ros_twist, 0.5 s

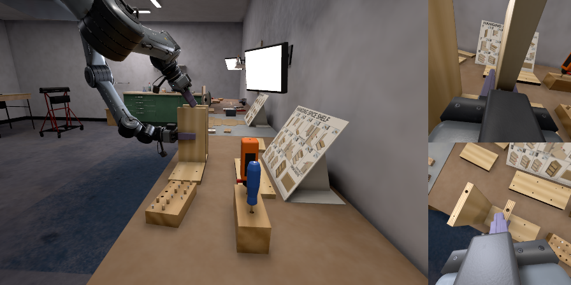R 457 77 1137, 55 20 -81, 34 -94 0, 0. L 458 73 1000, 97 -26 0, -26 -97 0, 22. Base. Camera 369 -804 1227, 19 94 -28, 98 -20 2

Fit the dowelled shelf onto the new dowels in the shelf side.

right_twist: {linear: {x: 0.011, y: -0.003, z: 0.000}, angular: {x: 0.00, y: 0.00, z: 0.00}}
right_gripper: {position: 0.000}
left_twist: {linear: {x: 0.005, y: -0.001, z: 0.000}, angular: {x: 0.00, y: 0.00, z: 0.00}}
left_gripper: {position: 0.001}
cmd_vel: {linear: {x: 0.000, y: 0.000}, angular: {z: 0.000}}
